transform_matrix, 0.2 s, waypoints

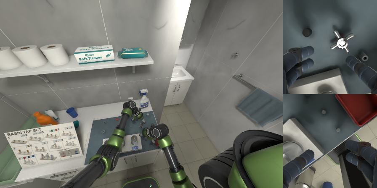R 382 -117 1034, 1 0 -100, -58 -82 -1, 51, tips 0 -35 145, 12 34 147, -12 34 146. L 556 -78 1000, -1 0 -100, -45 -89 0, 52, tips 0 35 146, 12 -34 147, -12 -34 147. Base. Camera 115 -17 1792, 71 -14 -69, -19 -98 0
right matrix: 0.817 -0.577 0.011 0.382 -0.577 -0.817 0.001 -0.117 0.008 -0.007 -1.000 1.034; gripper: 0.051; thumb: 0.000 -0.035 0.145; index: 0.012 0.034 0.147; middle: -0.012 0.034 0.146
left matrix: 0.891 -0.453 -0.005 0.556 -0.453 -0.891 0.004 -0.078 -0.006 -0.001 -1.000 1.000; gripper: 0.052; thumb: 0.000 0.035 0.146; index: 0.012 -0.034 0.147; middle: -0.012 -0.034 0.147
base: 0.000 0.000 0.000

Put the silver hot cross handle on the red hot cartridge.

right matrix: 0.817 -0.577 0.010 0.382 -0.577 -0.817 0.002 -0.117 0.007 -0.007 -1.000 1.033
left matrix: 0.842 -0.539 0.000 0.563 -0.539 -0.842 -0.005 -0.102 0.003 0.004 -1.000 0.976
